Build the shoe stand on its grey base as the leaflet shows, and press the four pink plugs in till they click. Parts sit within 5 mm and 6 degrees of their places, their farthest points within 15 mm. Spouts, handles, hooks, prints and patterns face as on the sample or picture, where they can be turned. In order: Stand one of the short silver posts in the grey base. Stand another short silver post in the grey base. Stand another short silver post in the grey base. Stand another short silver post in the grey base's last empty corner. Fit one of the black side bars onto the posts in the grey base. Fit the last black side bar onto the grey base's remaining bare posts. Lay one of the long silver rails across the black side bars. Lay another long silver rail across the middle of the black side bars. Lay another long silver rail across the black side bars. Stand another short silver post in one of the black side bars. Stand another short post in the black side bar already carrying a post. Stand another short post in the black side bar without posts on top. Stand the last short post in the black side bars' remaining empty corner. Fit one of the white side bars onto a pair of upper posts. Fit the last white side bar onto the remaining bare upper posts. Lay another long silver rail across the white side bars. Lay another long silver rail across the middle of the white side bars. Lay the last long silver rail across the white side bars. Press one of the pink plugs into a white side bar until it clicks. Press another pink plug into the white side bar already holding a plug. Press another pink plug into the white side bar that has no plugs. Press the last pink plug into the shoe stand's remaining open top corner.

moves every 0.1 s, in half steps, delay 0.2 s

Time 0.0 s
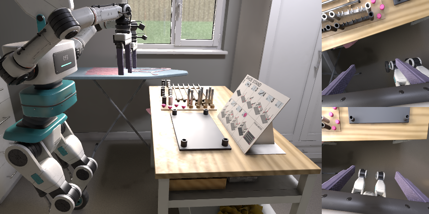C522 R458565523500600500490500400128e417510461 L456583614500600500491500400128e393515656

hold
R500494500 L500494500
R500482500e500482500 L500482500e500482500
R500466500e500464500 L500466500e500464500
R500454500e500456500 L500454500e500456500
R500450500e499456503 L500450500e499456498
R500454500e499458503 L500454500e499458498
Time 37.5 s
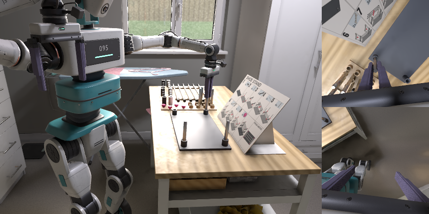C522 R427552420500600500446500416128e367514386 L569611567500600500432500426014e509535612

L498548505
L496550506500500504500
L496546506
L496536506
hold
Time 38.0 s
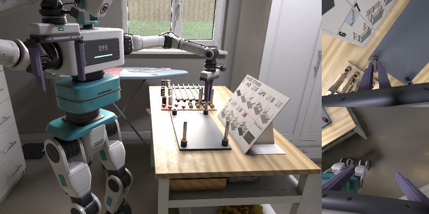C522 R427552420500600500446500416128e367514386 L569617567500600501432500426014e510536611

hold
L497516503501500502500
L498504501500500500522
L500500500
hold
hold
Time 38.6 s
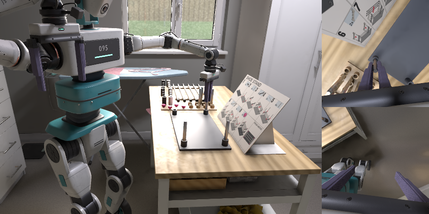C522 R427552420500600500446500416128e367514386 L569617567500600501432500426014e510536611

hold
hold
L500496500
L499478498
L500456500
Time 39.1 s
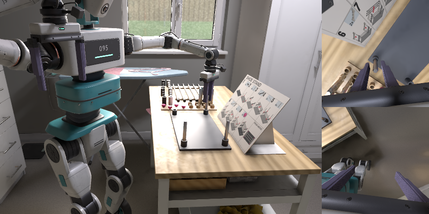C522 R427552420500600500446500416128e367514386 L569617567500600501432500426036e510536611

L499436509500502500500
L498428520500506500496
L493450551500514500500
L489480578500520500500
L488500591500524500500
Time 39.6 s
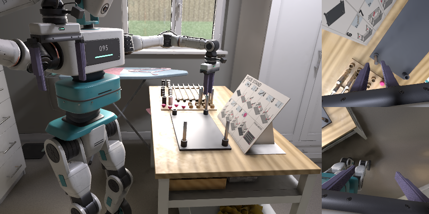C522 R427552420500600500446500416128e367514386 L569602571500600500430500429036e506535615

L488508593501526502500
L489508589501524502500
L490508582502522499500
L491506567502518499500
L494504548502512499500
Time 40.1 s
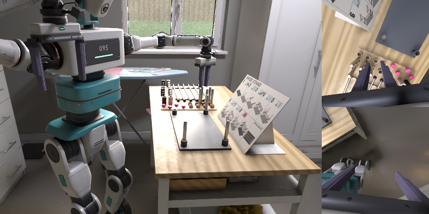C522 R427552420500600500446500416128e367514386 L566602595500600500415500447032e495539624

L499502524500506500500
hold
L499500498
hold
L500504500
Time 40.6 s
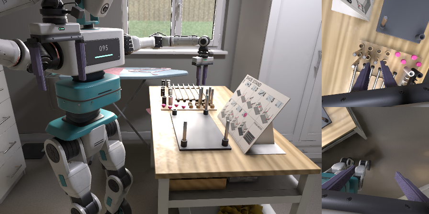C522 R427552420500600500446500416128e367514386 L565603604500600500411500454032e493539625

L500520500
L500538500
L500550500
L500554500502500499500
L500546500
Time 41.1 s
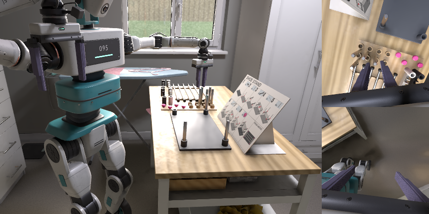C522 R427552420500600500446500416128e367514386 L565608604500600500411500454032e493539625

L500534500500500500468
L500518500
L500506500
hold
hold
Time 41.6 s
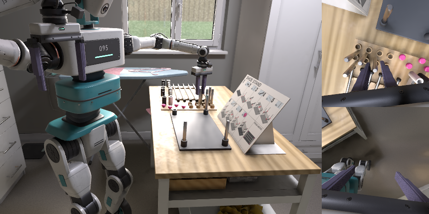C522 R427552420500600500446500416128e367514386 L565618604500600501411500454032e494539625

hold
hold
hold
L500474500
L498446496
L482432482
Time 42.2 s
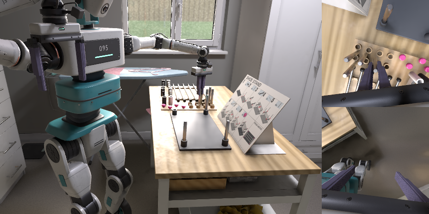C522 R427552420500600500446500416128e367514386 L565616604500600501411500454014e493539625

L462434466
L445454449
L430478436
L424494430
L422500426e478510509
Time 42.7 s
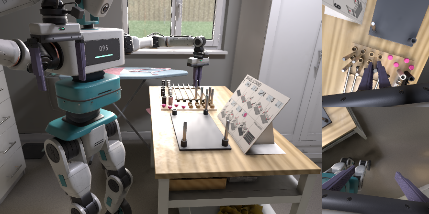C522 R427552420500600500446500416128e367514386 L553602593501600501411501454014e487540628

L420504427
L423506428
L424508430
L429508432
L443508445
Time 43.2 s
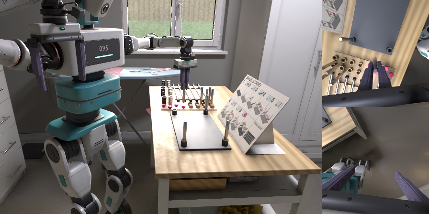C522 R427552420500600500446500416128e367514386 L532603573501600501411501454014e483541630

L458506461
L478504479
L493500492
hold
hold
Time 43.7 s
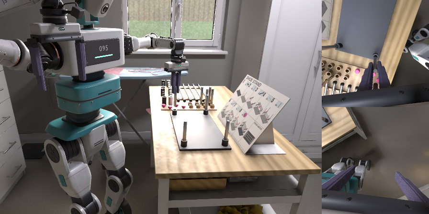C522 R427552420500600500446500416128e367514386 L522604564500600501411500454014e485540629

L503518501
L503534501498500501500
L503534501e496508500
L501528502
L500524500
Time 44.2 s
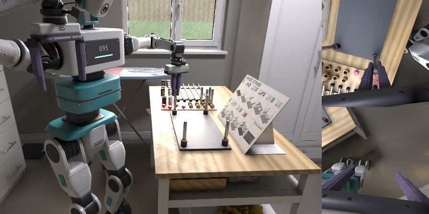C522 R427552420500600500446500416128e367514386 L522609565499600500411499454014e485540629

L500524500
L500534500
L499544503499500503500
L499546503
L497544503
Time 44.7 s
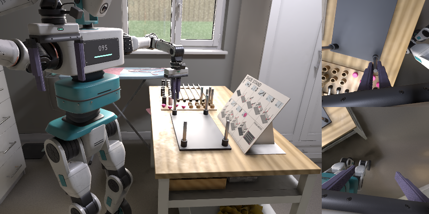C522 R427552420500600500446500416128e367514386 L522614565500600500411500454014e485540629

L497534503501500502500
hold
hold
L499512503
L500504500500500500522
L500502500
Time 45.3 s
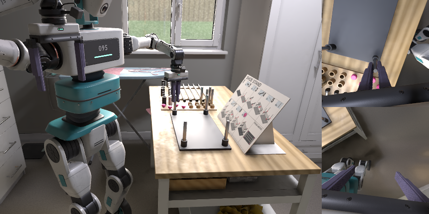C522 R427552420500600500446500416128e367514386 L522617565500600500411500454014e485540629

hold
hold
L500500500
hold
L500494500
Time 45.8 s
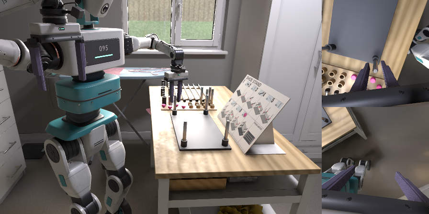C522 R427552420500600500446500416128e367514386 L522617565500600500411500454036e485540629

L500474500
L501450502
L498432516500502500500
L495430536500504500500
L492458566500508500500e436520522
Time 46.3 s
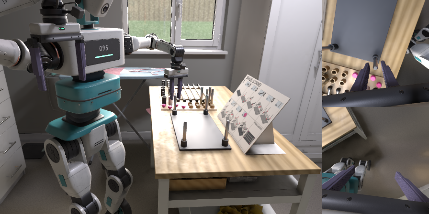C522 R427552420500600500446500416128e367514386 L523609565500600500411500454036e483540630

L488492593501512502497e411526526
L486510603501512502500e406522519
L486514603500512500500
L487516605502512499500
L487514605502512499500
